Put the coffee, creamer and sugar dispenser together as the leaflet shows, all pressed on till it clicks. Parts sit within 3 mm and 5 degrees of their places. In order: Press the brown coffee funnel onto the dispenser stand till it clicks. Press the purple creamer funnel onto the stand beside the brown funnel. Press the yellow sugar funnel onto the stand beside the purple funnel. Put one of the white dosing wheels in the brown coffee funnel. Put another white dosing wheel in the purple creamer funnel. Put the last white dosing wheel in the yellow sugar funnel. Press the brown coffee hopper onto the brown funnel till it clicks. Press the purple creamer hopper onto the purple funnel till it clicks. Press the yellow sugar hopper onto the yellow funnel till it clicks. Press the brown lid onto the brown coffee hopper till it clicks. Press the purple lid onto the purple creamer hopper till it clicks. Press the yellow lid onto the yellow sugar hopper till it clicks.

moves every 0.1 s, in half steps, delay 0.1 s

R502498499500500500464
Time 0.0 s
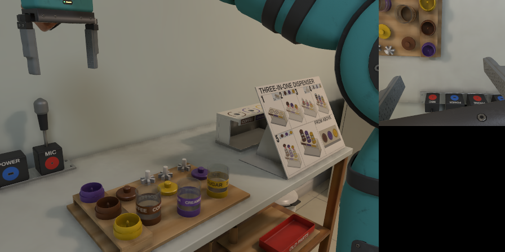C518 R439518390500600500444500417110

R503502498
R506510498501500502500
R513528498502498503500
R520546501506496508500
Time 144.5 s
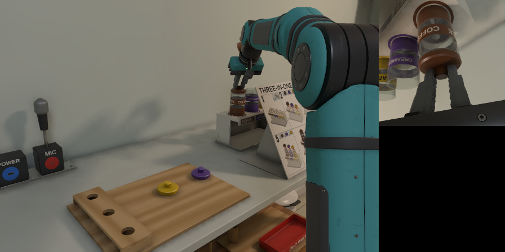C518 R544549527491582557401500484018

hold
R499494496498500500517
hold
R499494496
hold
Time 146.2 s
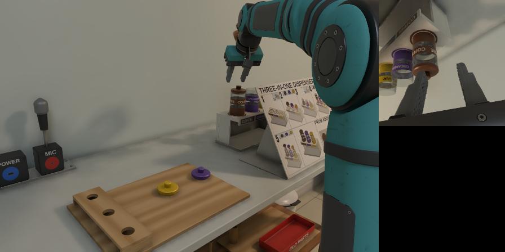C518 R535539502490582557402501481042

R446560369498494500500
R447572374498494500500
R451580376498492502500
R452586379500492502500
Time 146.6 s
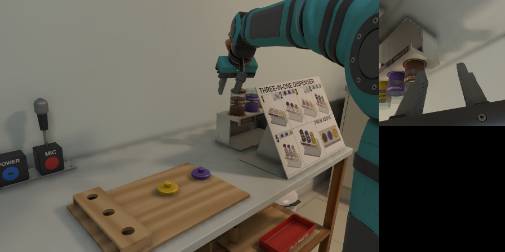C518 R527547483488582556402501478042

R456590380
R457592384500494500500
R458594386500494500500
R461594389
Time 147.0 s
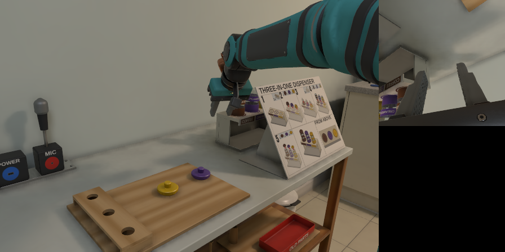C518 R520560465486581556403500475042

R463590399500494500500
R467582410
R468572426
R474562442
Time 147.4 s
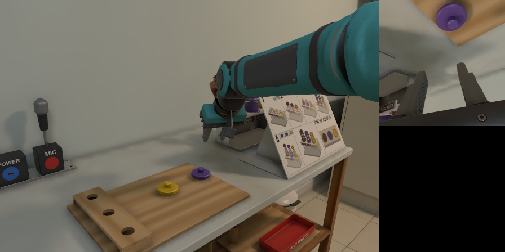C518 R514574450484581556404501472042

R479548455498498500500
R484534471
R489520481
hold
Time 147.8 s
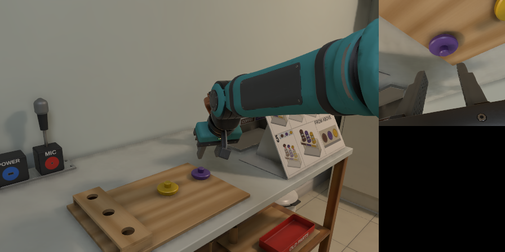C518 R510583443484582556404501471042

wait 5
R502498500
hold
hold
R500508506
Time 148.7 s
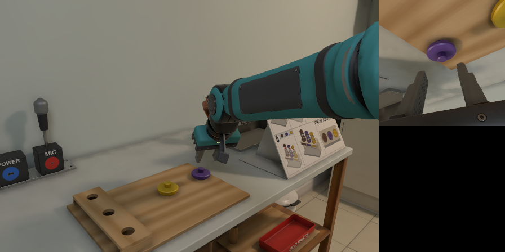C518 R510584442484582555404500471042

R497518514
R492538530
R486554543
R487560549
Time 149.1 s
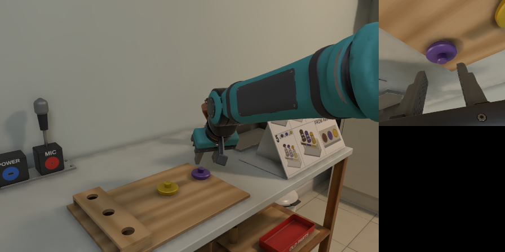C518 R509588444484582555404500471042

R486558545
R490544535
R493530522
R497516512
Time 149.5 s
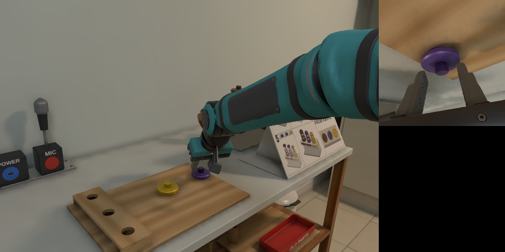C518 R507596451484582555404500471042

hold
hold
hold
R500498498500500500460
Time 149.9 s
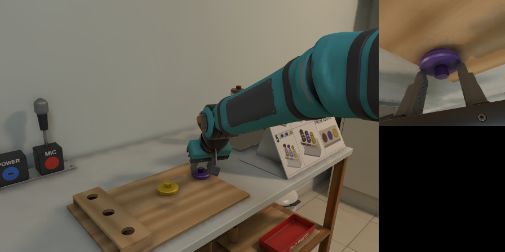C518 R506598452484582555404500471042

hold
hold
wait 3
R502488498
R502476500
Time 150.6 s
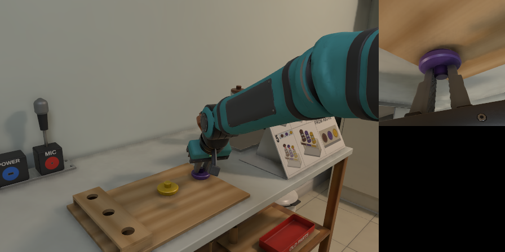C518 R506598452484582555404500471018

R508456508
R513436519500502502500
R524412535
R533394548500504500500
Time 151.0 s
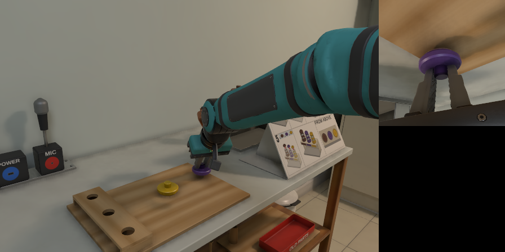C518 R507594453484582555404500471018

R542378562502506500500
R550370571
R555366577502508500500
R560368580502508500500
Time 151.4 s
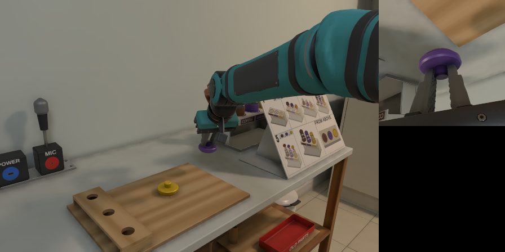C518 R512577462484582555404500473018

R563372585500508500500
R567376588500508500500
R570382591500508500500
R575390596502510500500
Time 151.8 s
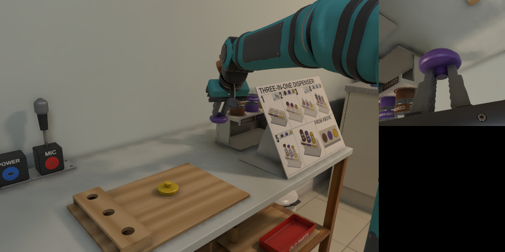C518 R521558474486582556403500477018

R581398601502510498500
R585408606502510498500
R590420612502510500500
R592434617502510500500
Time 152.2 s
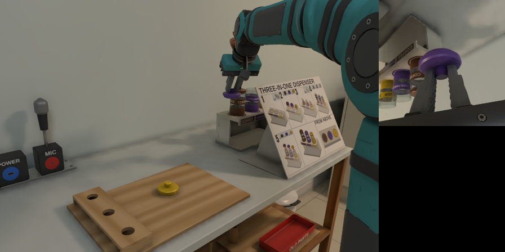C518 R533543489489582556402500482018

R593452624502508500500
R592470629502508500500
R586494632500508500500
R576512631
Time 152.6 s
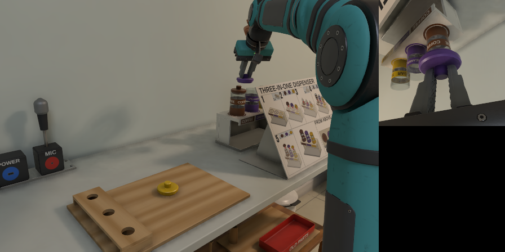C518 R546534508492582557401500486018

R566528623502506500500
R552536611502504500500
R540534591502504500500
R528528573
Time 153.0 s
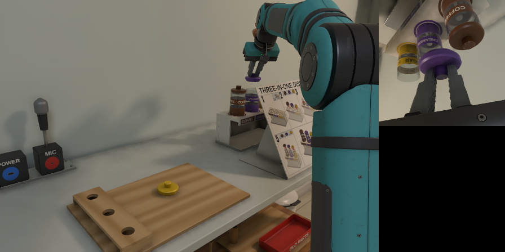C518 R557538527494582557401500489018

R519520553
R513510536502502500500
R507502521
hold
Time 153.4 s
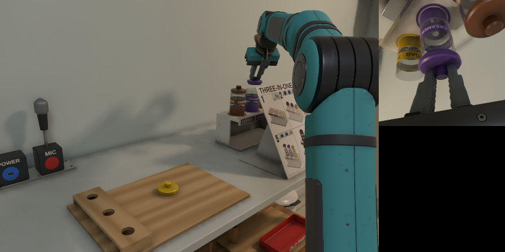C518 R561542537494582557400500490018

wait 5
R501496496
hold
hold
R499500504
R497504513
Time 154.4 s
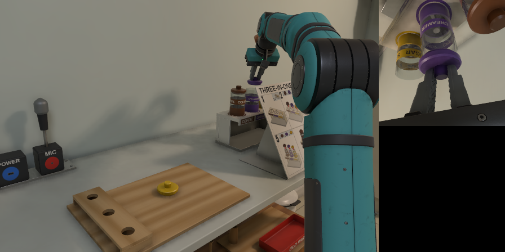C518 R561542539495582558400500491018

R498516517
R497524513
R500530506
R501532502500500500500
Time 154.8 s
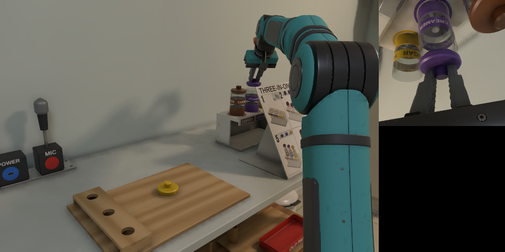C518 R561545541495582557400500491018

R501532502
R501534504
R499532504
R500534506
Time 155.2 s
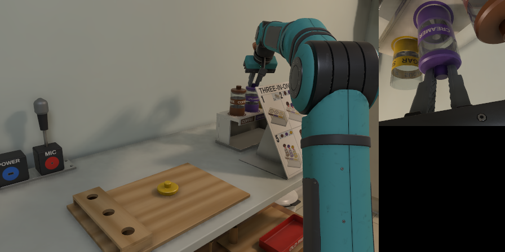C518 R561549542495581558400500491018

R498538509
R499542511
hold
R500540508
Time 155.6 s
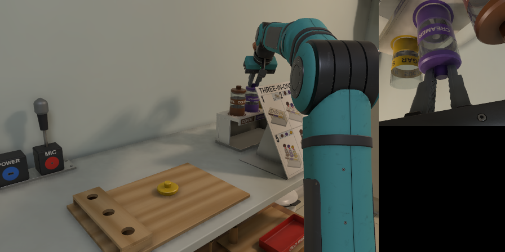C518 R561549542495580560400500491018

R499526504
R500512500
R501502498
R501494496
hold
R500492494
